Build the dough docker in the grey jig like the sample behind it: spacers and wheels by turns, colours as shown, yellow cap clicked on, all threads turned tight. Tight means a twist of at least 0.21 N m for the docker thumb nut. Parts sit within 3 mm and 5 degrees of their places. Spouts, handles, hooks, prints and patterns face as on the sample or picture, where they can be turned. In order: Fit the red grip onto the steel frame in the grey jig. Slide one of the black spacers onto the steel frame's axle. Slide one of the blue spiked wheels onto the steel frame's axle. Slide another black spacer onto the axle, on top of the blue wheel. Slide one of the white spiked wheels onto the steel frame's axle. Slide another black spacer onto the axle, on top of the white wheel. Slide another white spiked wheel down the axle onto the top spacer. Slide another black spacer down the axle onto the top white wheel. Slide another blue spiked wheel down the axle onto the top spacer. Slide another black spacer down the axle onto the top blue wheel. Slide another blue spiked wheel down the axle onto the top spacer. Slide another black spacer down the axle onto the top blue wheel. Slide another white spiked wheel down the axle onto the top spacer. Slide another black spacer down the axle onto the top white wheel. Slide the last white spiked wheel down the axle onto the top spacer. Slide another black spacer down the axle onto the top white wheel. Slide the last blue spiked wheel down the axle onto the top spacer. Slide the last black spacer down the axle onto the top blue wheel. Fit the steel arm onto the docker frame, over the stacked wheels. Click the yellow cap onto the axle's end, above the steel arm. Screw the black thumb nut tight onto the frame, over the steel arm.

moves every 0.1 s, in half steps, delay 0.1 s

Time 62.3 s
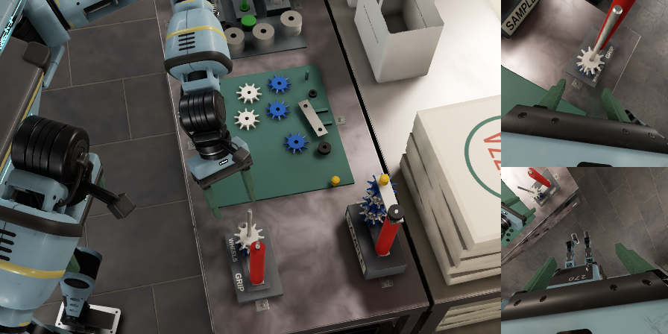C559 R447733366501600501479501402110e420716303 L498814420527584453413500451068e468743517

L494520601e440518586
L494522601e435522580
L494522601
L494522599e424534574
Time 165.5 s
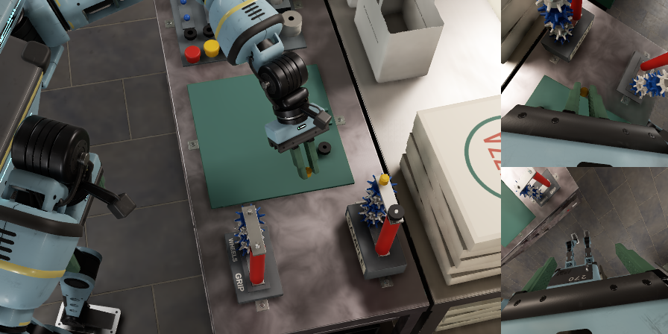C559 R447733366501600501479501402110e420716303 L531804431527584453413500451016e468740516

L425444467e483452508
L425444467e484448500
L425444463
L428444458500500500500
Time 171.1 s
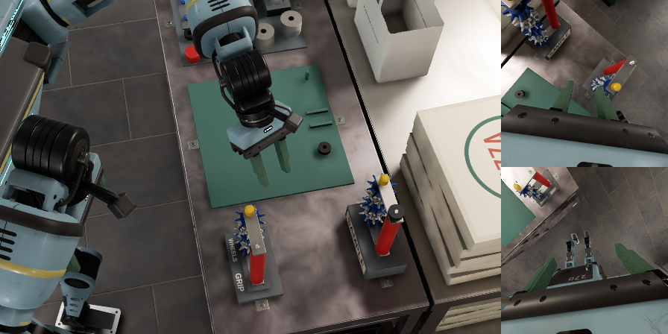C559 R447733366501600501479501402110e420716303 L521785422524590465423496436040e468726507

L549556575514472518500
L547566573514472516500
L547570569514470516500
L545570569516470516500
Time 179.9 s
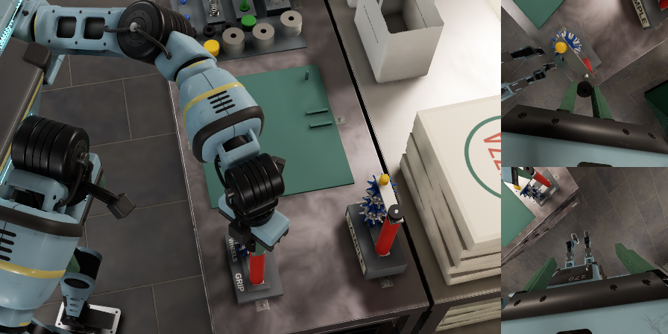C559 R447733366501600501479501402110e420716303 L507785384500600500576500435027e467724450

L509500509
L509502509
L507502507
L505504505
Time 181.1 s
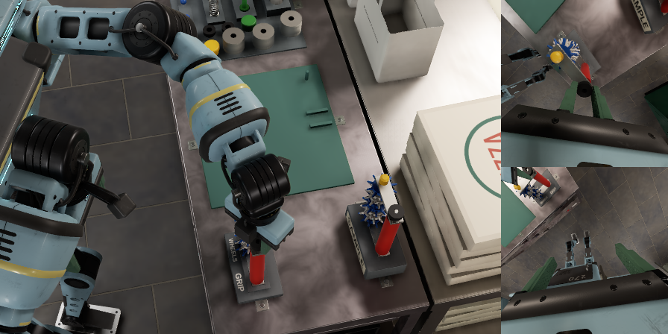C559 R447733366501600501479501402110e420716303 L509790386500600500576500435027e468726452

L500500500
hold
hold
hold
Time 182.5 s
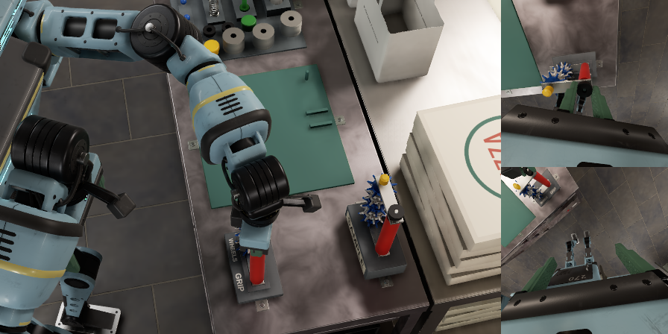C559 R447733366501600501479501402110e420716303 L509790386500600500465500406027e471732453

L500502500498610500500e504506503
L500502500498610502500
L500502500500610502500
L500502500500610502500
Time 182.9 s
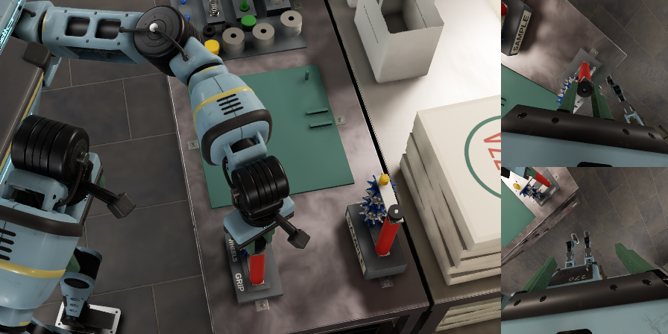C559 R447733366501600501479501402110e420716303 L509790386500600500408500461026e472734454

L500502500498610502500
L500502500498610502500
L500502500498610502500
L500502500498610502500
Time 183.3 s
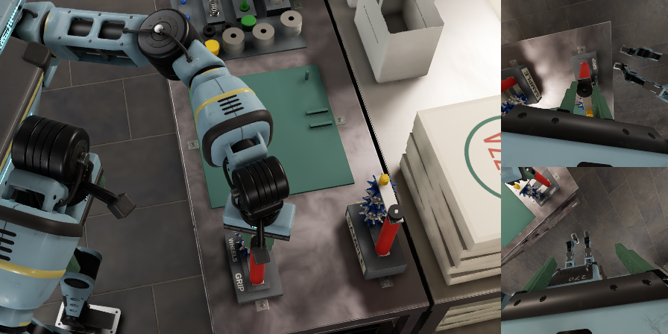C559 R447733366501600501479501402110e420716303 L509790386501600500408500540026e473736455

L498502500500610502500
L498502500500610502500
L500502500500610502500e502506498
L500502500500610502500
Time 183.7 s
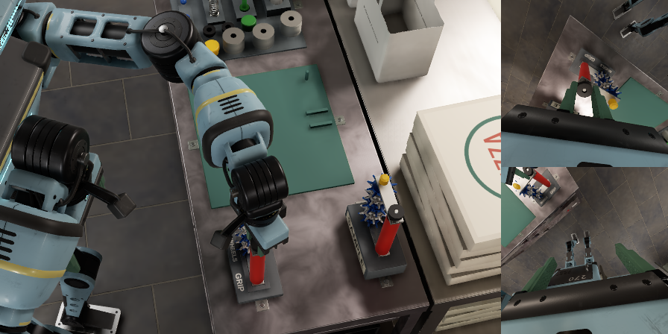C559 R447733366501600501479501402110e420716303 L509790386501600499466501594026e473738455

L500502500500610502500
L500502500502610502500
L500502500502610502500
L500502500500602500500
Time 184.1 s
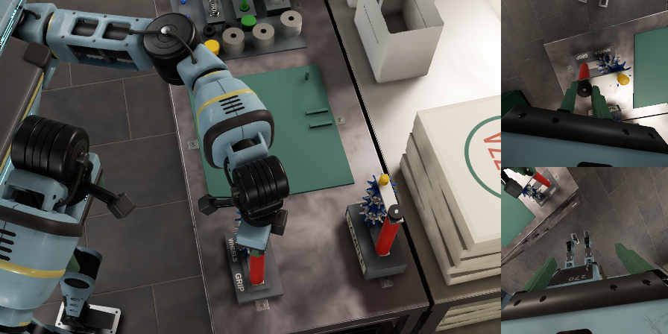C559 R447733366501600501479501402110e420716303 L509790386500600500545500589026e474740455

L500502500500566500500
hold
hold
hold
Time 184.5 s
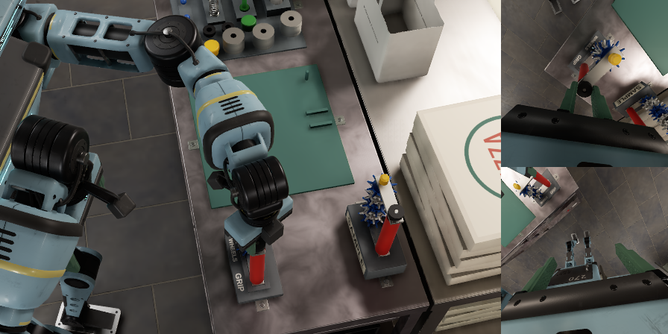C559 R447733366501600501479501402110e420716303 L509790386500600500576500565026e474741455

L502502500500500500510
hold
L500500500
hold
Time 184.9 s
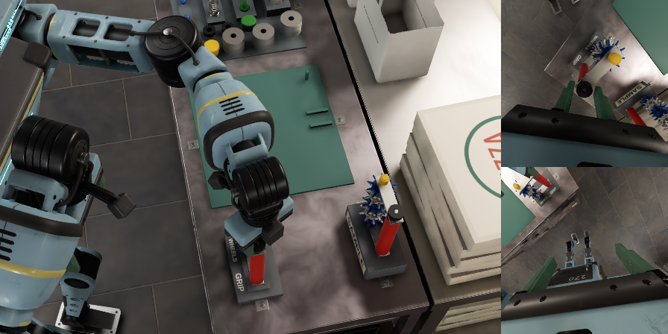C559 R447733366501600501479501402110e420716303 L509790386500600500576500565036e474741455

L500498500500474500500
L500500500502432500500e496490497
L500500500502402500500
L500500500500392500500
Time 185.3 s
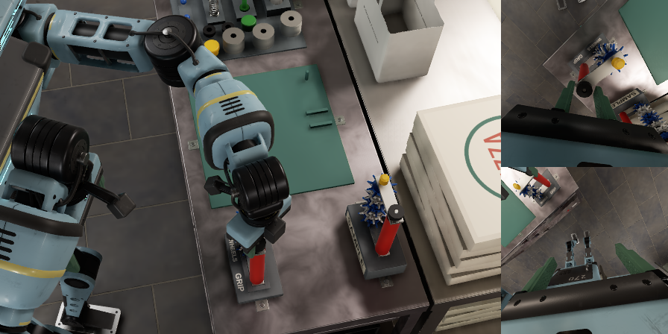C559 R447733366501600501479501402110e420716303 L509790386500600500552500586036e473739455

L500502500500392500500
L500500500500392498500
L500500500502392498500
L500498500500390500500
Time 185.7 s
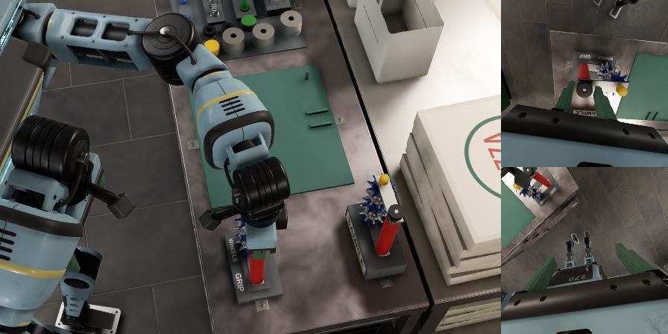C559 R447733366501600501479501402110e420716303 L509790386500600500475500597036e473738455

L500500500500390500500e496484499
L500500500500390498500
L500500500502392498500
L500500500500392500500
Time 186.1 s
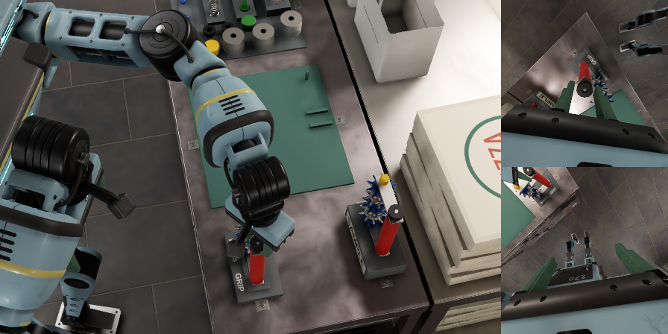C559 R447733366501600501479501402110e420716303 L509790386500600500412500548036e472735454

L500500500500392500500
L500500500500390500500
L500500500502390498500
L500500500502392498500
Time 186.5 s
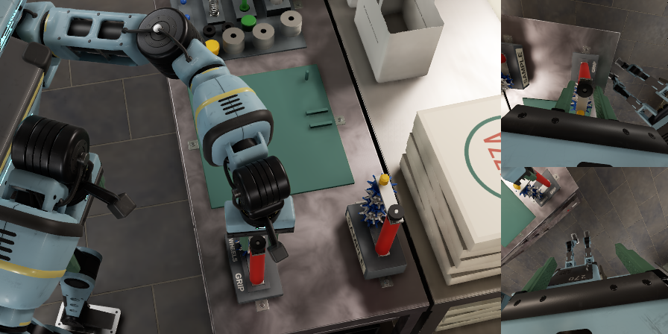C559 R447733366501600501479501402110e420716303 L509790386500600500405500470036e472734454

L500500500500392500500
L500500500500390500500
L500500500502390500500e491484495
L500500500502392498500
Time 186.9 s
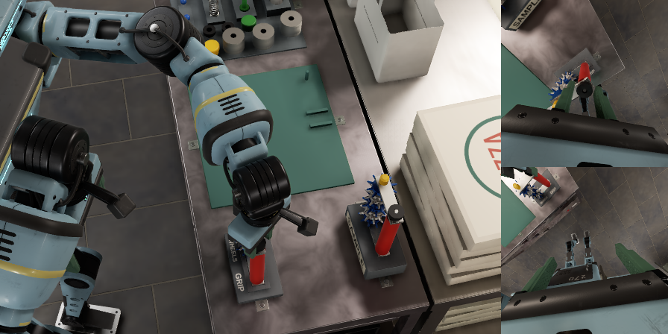C559 R447733366501600501479501402110e420716303 L509790386500600500455500411036e471731453

L500500500502392498500
L500498500500392498500
L500500500500390500500
L500500500500390500500
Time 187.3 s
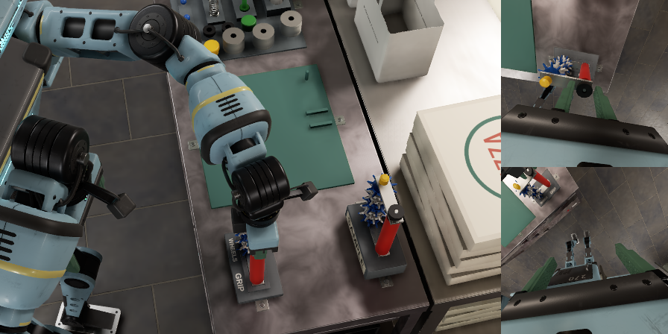C559 R447733366501600501479501402110e420716303 L509790386500600500533500406036e470729452

L500500500502390500500
L500500500502392500500e489484491
L500500500500416498500
L500500500500458498500
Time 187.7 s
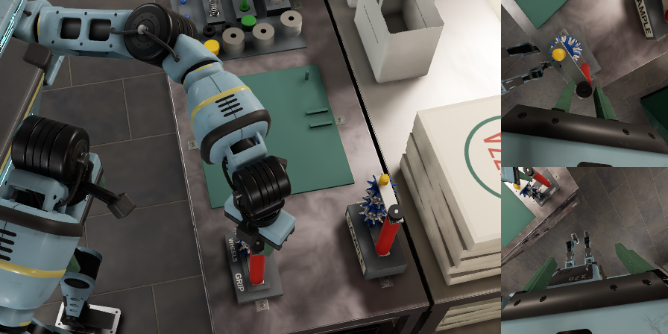C559 R447733366501600501479501402110e420716303 L509790386500600500587500450036e468727451

hold
hold
hold
L500500500500500500464
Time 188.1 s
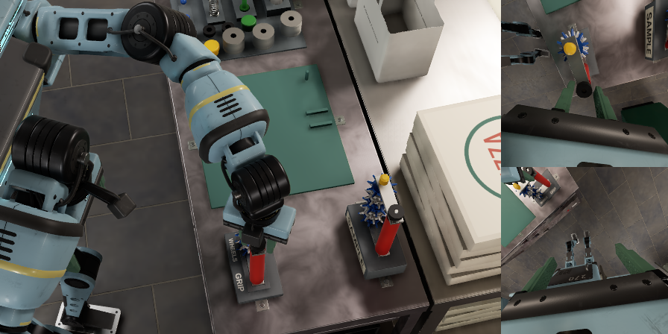C559 R447733366501600501479501402110e420716303 L509790386500600500594500467036e468725451

hold
hold
hold
L500500500500524502500
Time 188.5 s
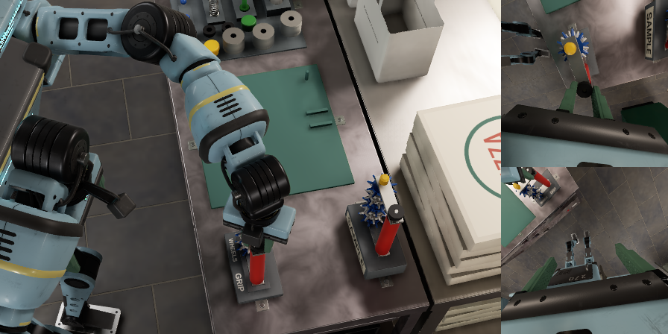C559 R447733366501600501479501402110e420716303 L509790386500600500594500467027e468725451

L500500500500568502500
L498500500500598502500
L498500500500608502500
L498500500500608502500
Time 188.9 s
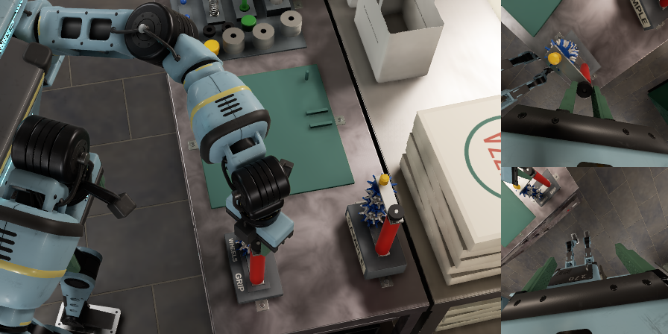C559 R447733366501600501479501402110e420716303 L509790386500600500557500418027e469728452

L500500500500608502500
L500500500500608502500
L500500500500610502500e502508502
L500500500500610502500
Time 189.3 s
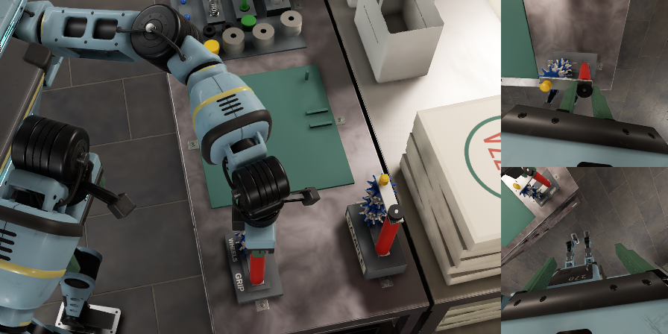C559 R447733366501600501479501402110e420716303 L509790386500600500481500402027e471731453

L500500500500608502500
L500500500500608500500
L500500500498610500500
L500500500498610502500
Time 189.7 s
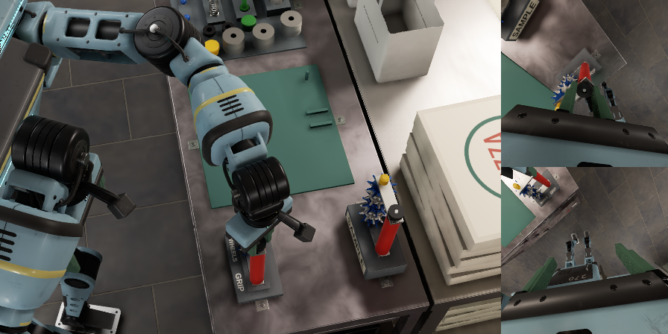C559 R447733366501600501479501402110e420716303 L509790386500600500422500437027e472733454

L500500500500608502500
L500500500500608502500
L498500500500610502500
L498500500500610502500e500504502
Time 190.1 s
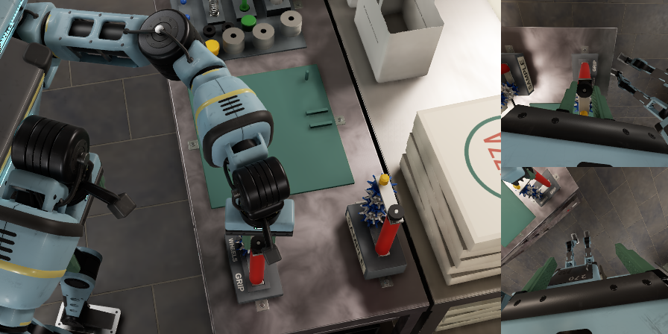C559 R447733366501600501479501402110e420716303 L509790386500600500401500512027e473736454

L498500500500608502500
L498500500500608502500
L498500500500610502500
L500500500500610504500
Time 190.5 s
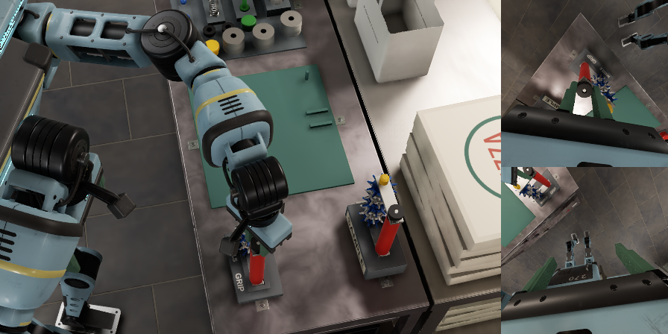C559 R447733366501600501479501402110e420716303 L509790386501600499449501586027e473738455

L500500500502608502500
L498500500502608502500
L500500502500610502500
L500500502500610502500
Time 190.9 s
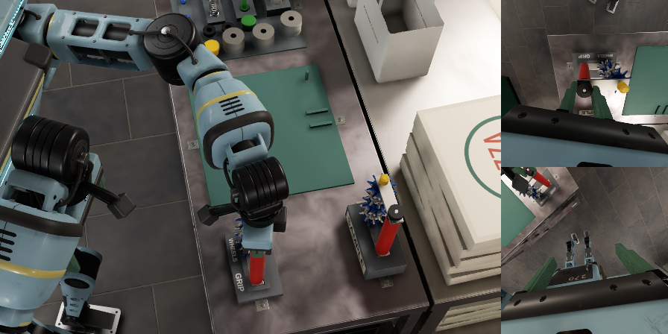C559 R447733366501600501479501402110e420716303 L509790386500600499526501596027e474740455

L500500500500608500500e500502498
L500500500502584500500
L500500500502542500500
L500500500500512500500
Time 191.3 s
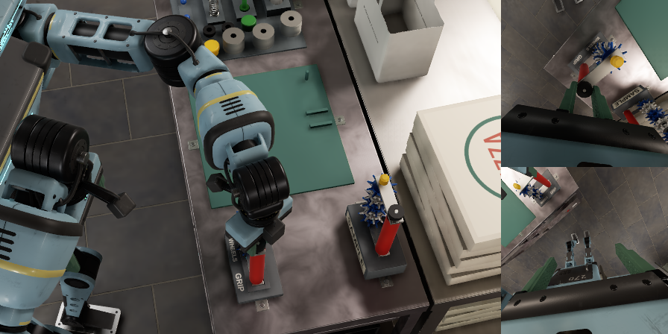C559 R447733366501600501479501402110e420716303 L509790386500600500574500567027e474740455

hold
hold
L500500500500500500510
L500500500500500500509
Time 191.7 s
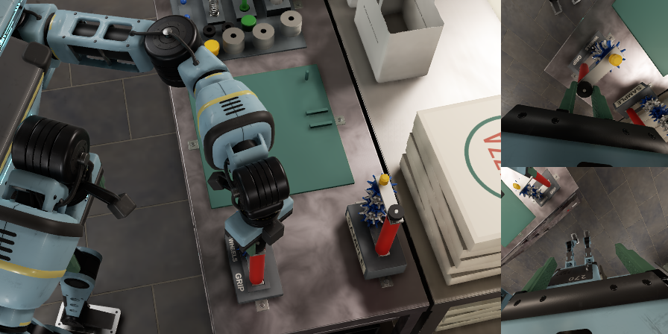C559 R447733366501600501479501402110e420716303 L509790386500600500576500566035e474741455

hold
hold
L500500500500476500500
L500500500502432500500
L500500500502402498500
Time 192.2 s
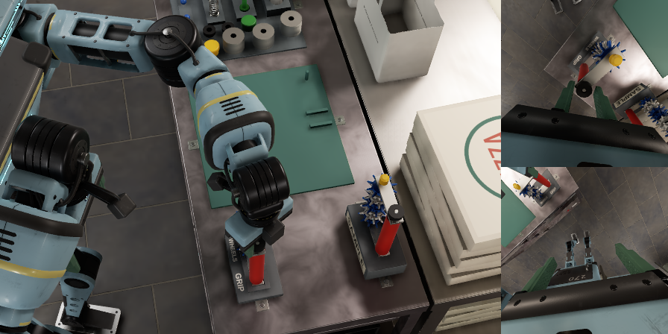C559 R447733366501600501479501402110e420716303 L509790386500600500566500575036e474740455

L500500500500394498500
L500500500500392498500
L500500500500390500500e498488496
L500500500500390500500
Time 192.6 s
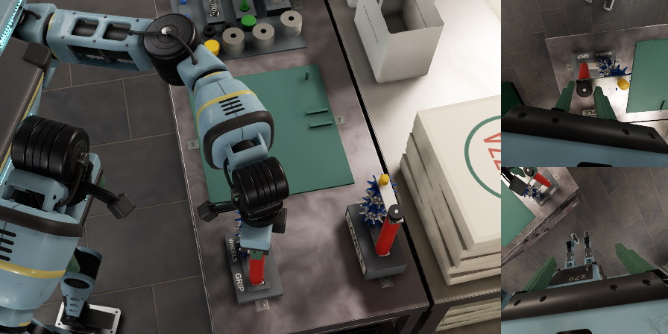C559 R447733366501600501479501402110e420716303 L509790386500600500494500600036e473739455

L500498500500390498500
L500500500502392500500
L500500500502392500500
L500500500500392498500
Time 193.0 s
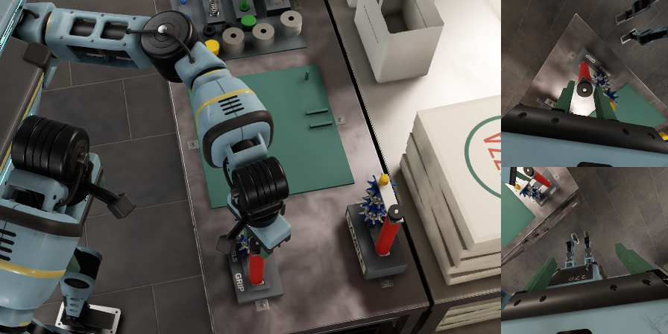C559 R447733366501600501479501402110e420716303 L509790386500600500430500572036e473737454

L500500500500390498500
L500500500500390500500e495484495
L500500500500392500500
L500498500502392498500
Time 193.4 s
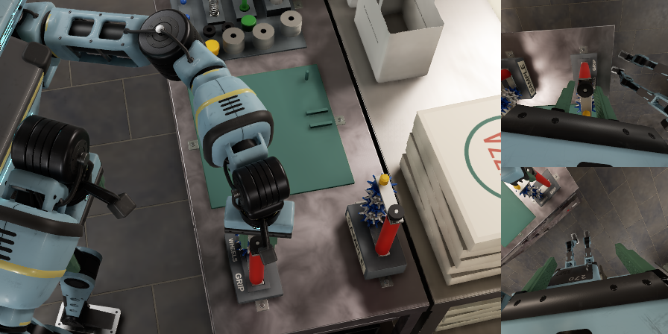C559 R447733366501600501479501402110e420716303 L509790386500600500401500489036e472734454

L500500500502390498500
L500500500500390500500
L500500500500392500500
L500500500500392498500
